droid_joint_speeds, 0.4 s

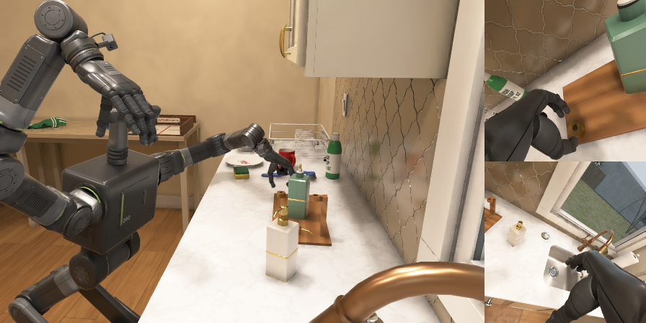R joints 168 50 -94 74 -75 115 -153, 373 -339 399, 0 0 -100, 100 0 0, 96, tips 15 -12 123, 21 106 124, 4 106 125, -13 107 122, -28 104 102. L joints 112 72 -79 113 66 -92 63, 504 383 63, 3 1 -100, -89 -45 -3, 44, tips 15 -17 124, 24 -76 125, 6 -76 125, -10 -40 66, -22 -39 60. Torso joints 173. Base. Camera 812 -887 546, -33 90 -29, 94 35 0

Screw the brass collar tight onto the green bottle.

[0.00, 0.00, 0.00, 0.00, 0.00, 0.00, 0.00, 0.00, 0.000, 0.000, 0.000, 0.000, 0.000, 0.000, 0.000, 0.000, 0.000, 0.000, 0.000, 0.000, 0.000, 0.000, 0.000, -0.05, 0.03, -0.02, 0.04, -0.04, 0.05, 0.03, 0.54, 0.000, 0.000, 0.000, 0.000, 0.000, 0.000, 0.000, 0.000, 0.000, 0.000, 0.000, 0.000, 0.000, 0.000, 0.000, 0.000, 0.000, 0.000, 0.000]
